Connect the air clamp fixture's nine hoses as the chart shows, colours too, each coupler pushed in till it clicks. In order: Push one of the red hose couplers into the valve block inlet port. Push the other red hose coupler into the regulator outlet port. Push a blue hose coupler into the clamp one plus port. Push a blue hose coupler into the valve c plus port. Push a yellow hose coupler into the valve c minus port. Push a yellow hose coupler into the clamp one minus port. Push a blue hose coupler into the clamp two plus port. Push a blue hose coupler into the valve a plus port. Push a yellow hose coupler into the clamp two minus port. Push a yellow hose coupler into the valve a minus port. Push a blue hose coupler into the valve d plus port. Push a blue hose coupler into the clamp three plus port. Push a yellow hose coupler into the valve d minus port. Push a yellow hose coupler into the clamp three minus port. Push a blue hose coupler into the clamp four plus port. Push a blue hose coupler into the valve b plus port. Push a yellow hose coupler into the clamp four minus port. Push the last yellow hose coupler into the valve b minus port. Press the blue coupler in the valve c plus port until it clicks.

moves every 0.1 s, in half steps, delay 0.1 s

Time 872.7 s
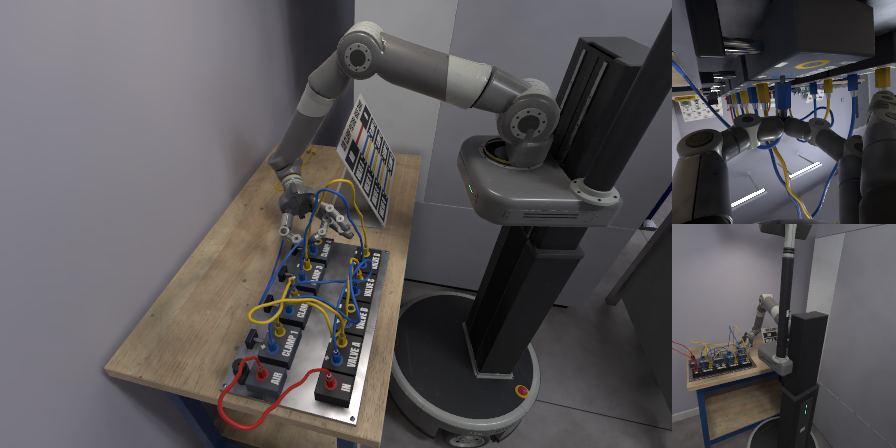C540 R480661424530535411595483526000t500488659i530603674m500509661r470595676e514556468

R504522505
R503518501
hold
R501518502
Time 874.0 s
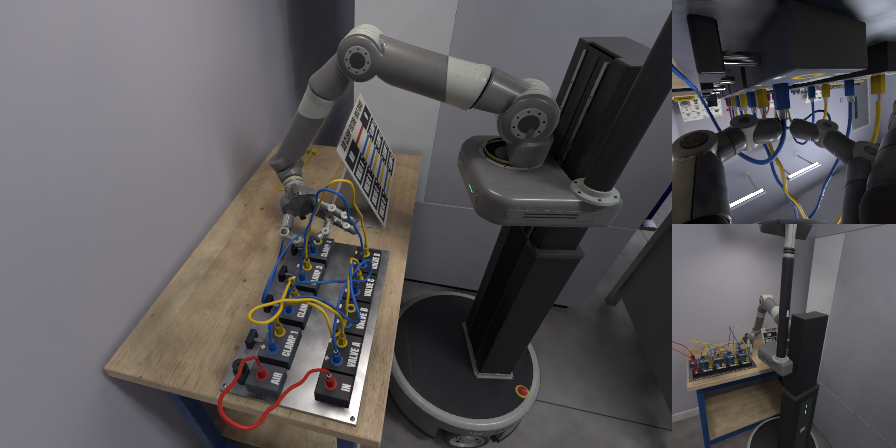C540 R481662425530535411595483526010t500485654i530621660m500519660r470618663e513558468

Rt500487505m500501500
Rt500497501i500504496
Rt500502500m500498500
hold
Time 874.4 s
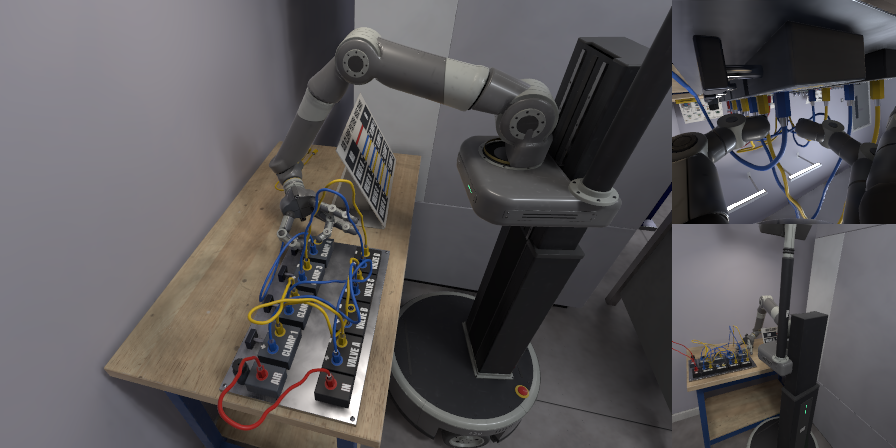C540 R481664425530535412595482526025t500473658i530621660m500522660r470624657e513559469

hold
hold
R499496504t500501500
R496492512
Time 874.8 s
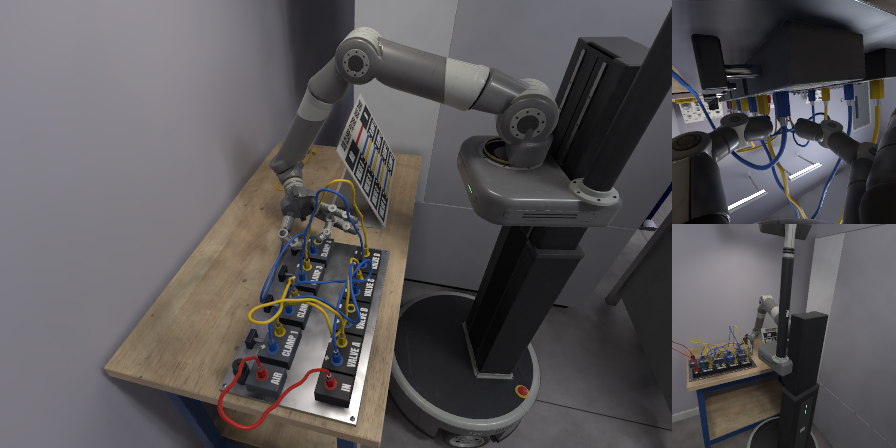C540 R481664425531535411595482526021t500476658i530622660m500521660r470624657e513559469

R493484523
R490478531
R483470537508498504500
R477464538516496505500
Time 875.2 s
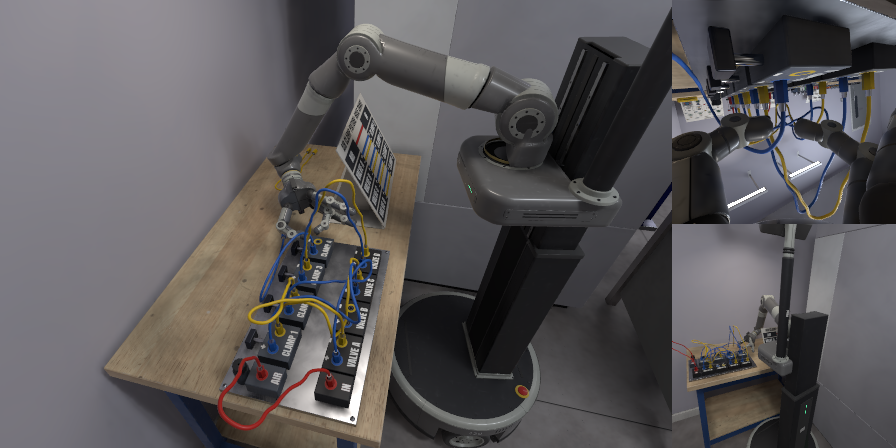C540 R479660431531536412595482526021t500477658i530622659m500521660r470624657e514558471

R472462531527494510500
R471464525537492515500
R467472522546492516500
R462480519548492517500
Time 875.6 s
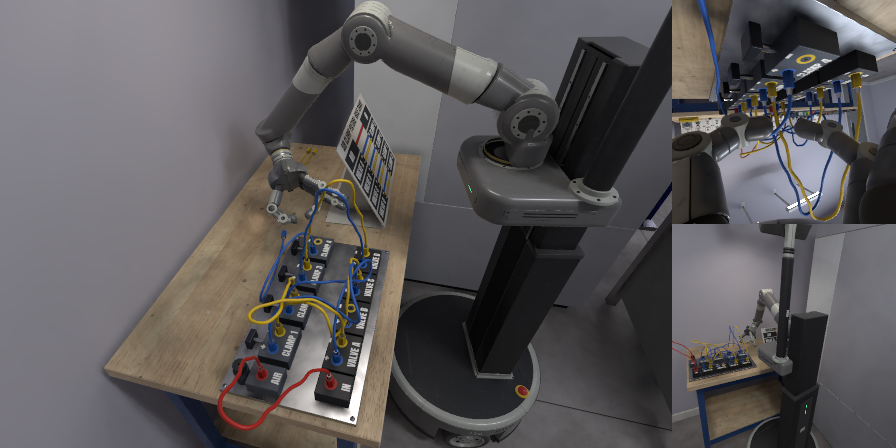C540 R472653438530558424595485526021t500477658i530622659m500521660r470624657e517546465

R460488520548490517500
R460498520551492518500
R465508516551492518500
R473518514551492518500
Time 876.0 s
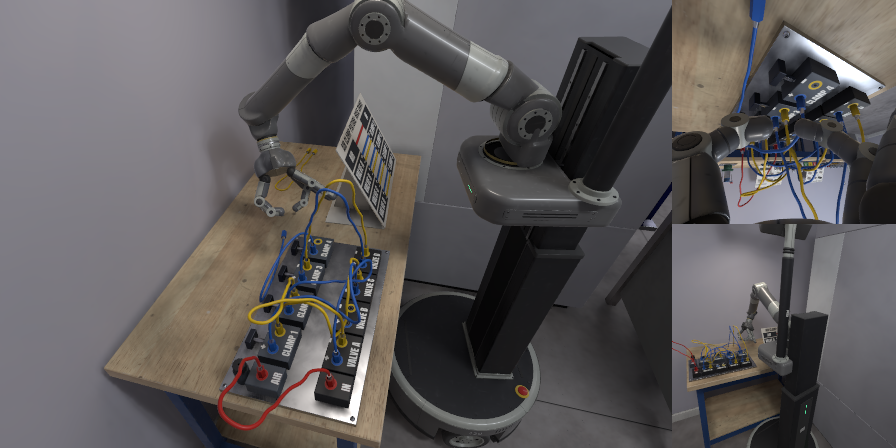C540 R464652444524584452596488527021t500477658i530622659m500521660r470625657e520535448

R476532510551494520500
R481542507553494520500
R486546503551494518500
R488548502548494517500
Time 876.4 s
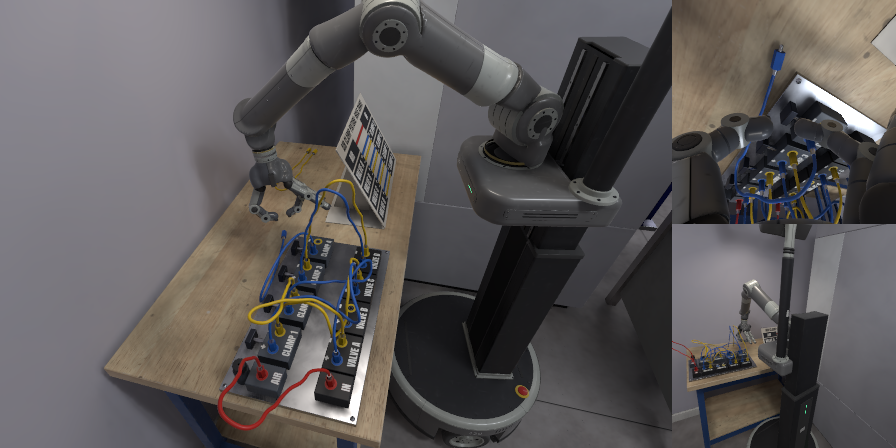C540 R459659447513598487596491528021t500477658i530622659m500521660r470625657e523532429

R491550503539496514500
R492546503527498512500
R497538503517498507500
R502528499
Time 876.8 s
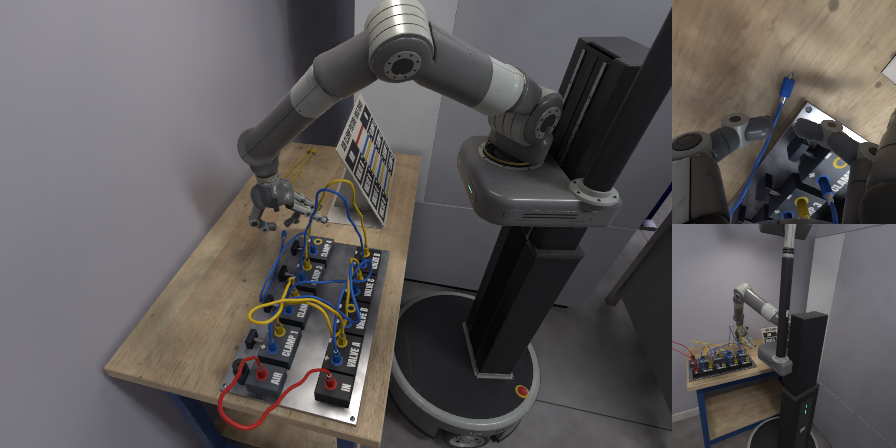C540 R456669448504599512596493528021t500477658i530622659m500521660r470625657e525538411

R502514499503500501500
hold
hold
hold
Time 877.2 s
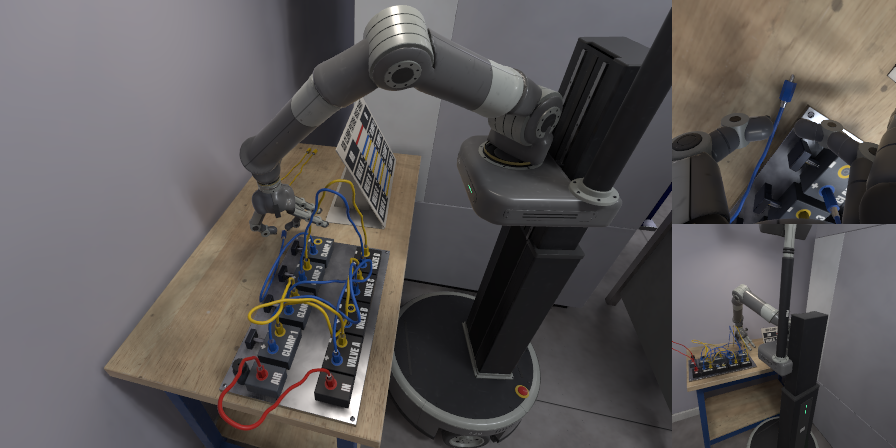C540 R456672448503599514596493528021t500477658i530622659m500521660r470625657e524540409

R501520497502492495500t500504500i500503497m500496500
R503538497502484489500t500505500m500495500
R501544497503486490500m500495500
R499536498502492495500t500501499i500503497m500497499
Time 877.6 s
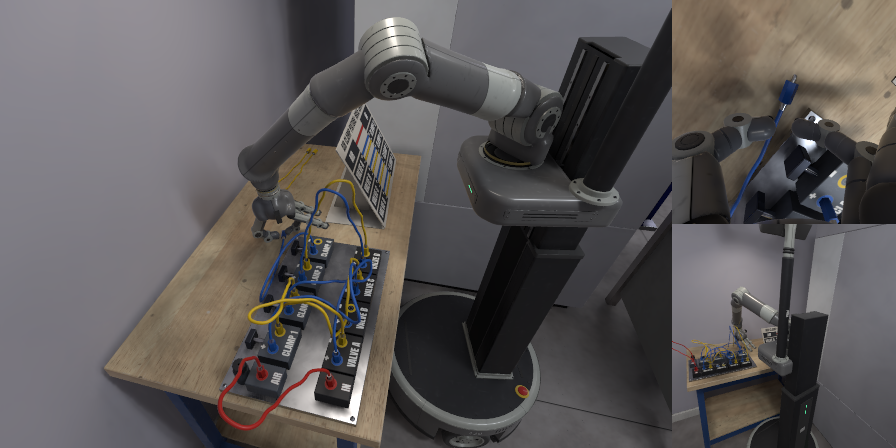C540 R457677447507599516593488535014t500480658i530621660m500517660r470625657e522544408

R501524497t500505497i500500499m500490495r500495504
R502516499t500500499i500503497m500497499r500499500
R500512500t500504498i500502499m500493497r500496504
R497508499t500500502i500506494m500505503r500503497
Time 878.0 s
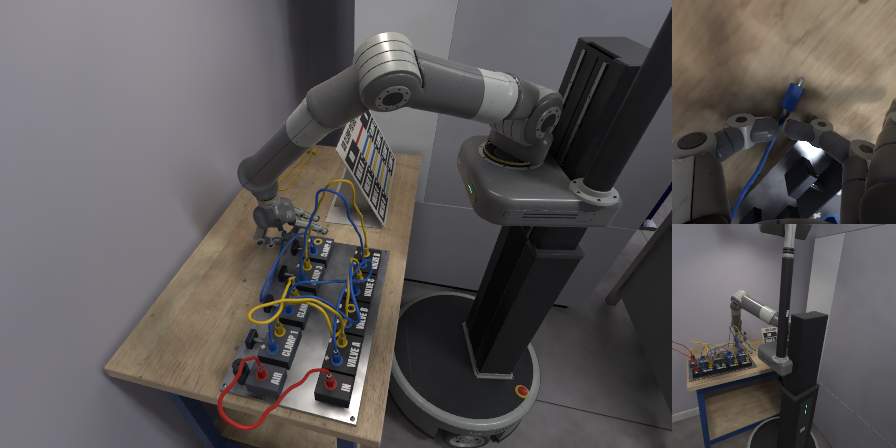C540 R457683447508598517592486537005t500482656i530619662m500511658r470622659e520549408

R497504499i500505496
Ri500504496
Rt500499500m500505502r500503497
Rm500505502r500503497
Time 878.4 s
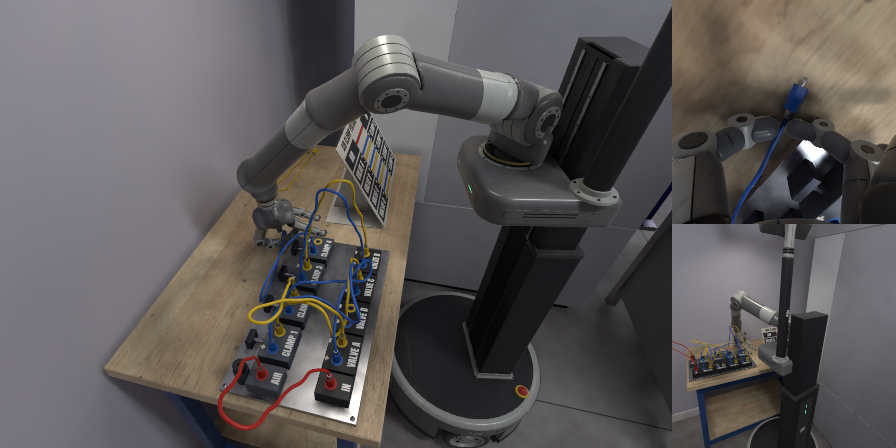C540 R456683447508598517592486537007t500483658i530624657m500513659r470620661e520550408

Rr500503497
Rm500504502
Rr500506495
Rt500505500m500496500
hold
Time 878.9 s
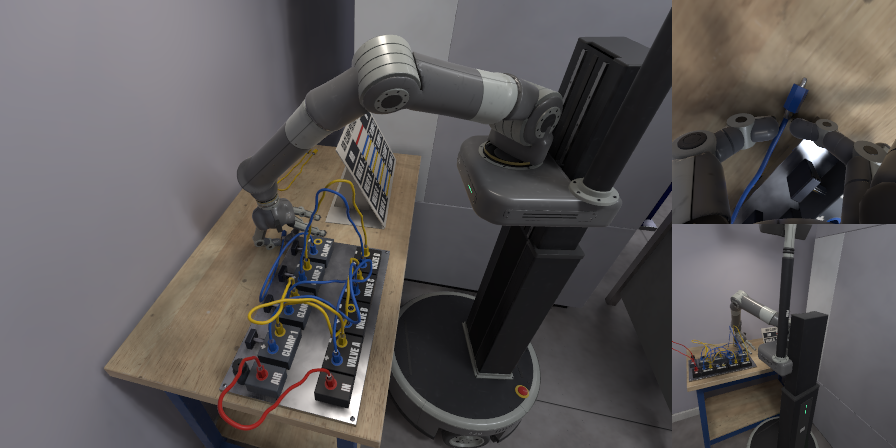C540 R456683447508598517592486537011t500482658i530625656m500516660r470619662e520550408

Rm500495500r500503497
Rt500504500m500495500
Rt500503500m500495500
Rt500504500m500494499
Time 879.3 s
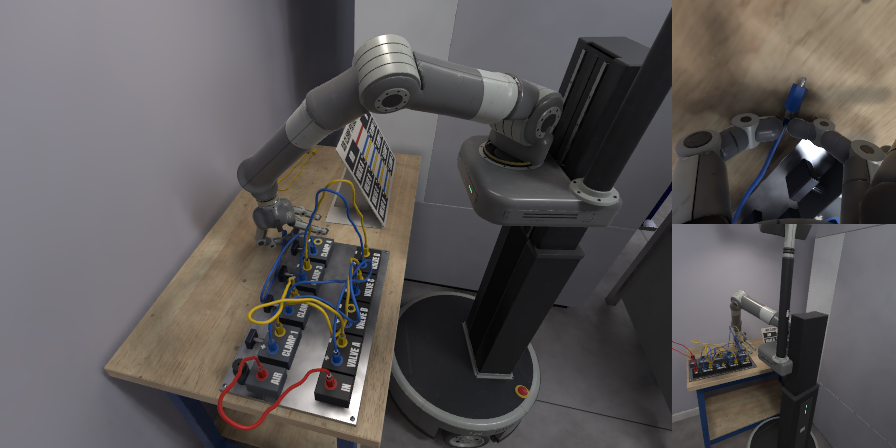C540 R457683447509598517592486537003t500487658i530625656m500513661r470623659e520550408

Rt500504500m500494499
Rt500504500m500494499
Rt500502498i500500501m500495497
Rt500509494i500496504m500484490r500500499
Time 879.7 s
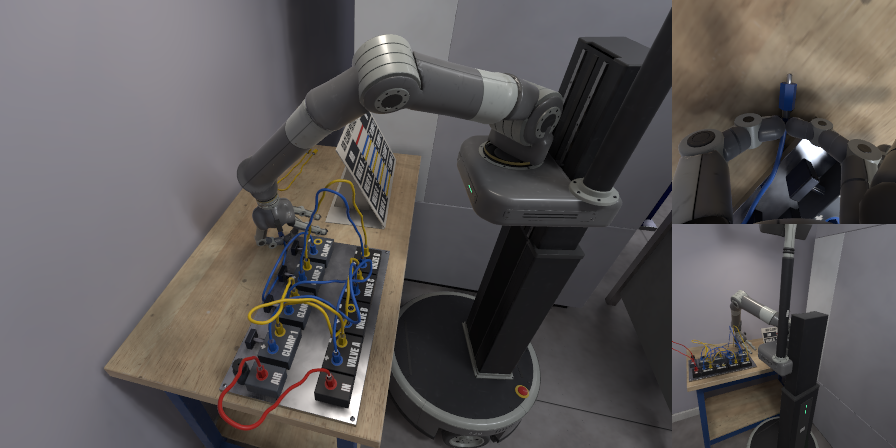C540 R456683447509598517592486537000t500489659i530625656m500512662r470621660e520550408

Rt500515489i500493506m500474482r500497503
Rt500517488i500493506m500471479r500494505
Ri500492506r500493505
Ri500492506r500493505
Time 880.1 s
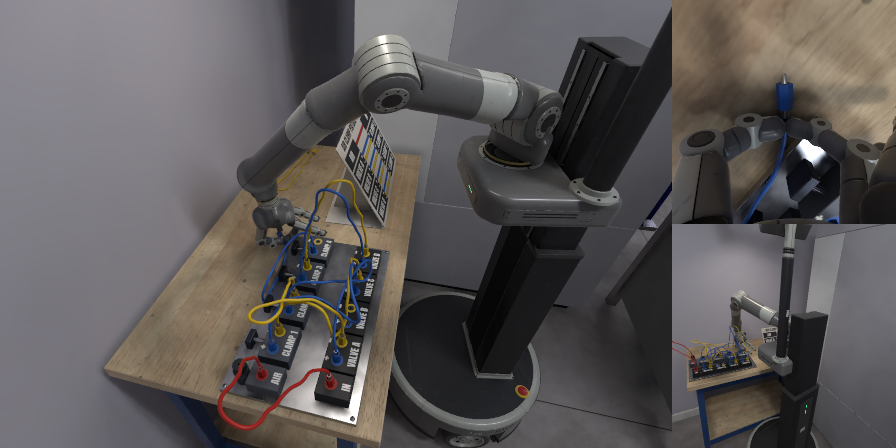C540 R456683447509598517592486537000t500489658i530619662m500511661r470617663e520550408

Ri500492506r500494504
Ri500492505r500493504
R502500499i500492505r500493504
R502496499i500492505r500493504
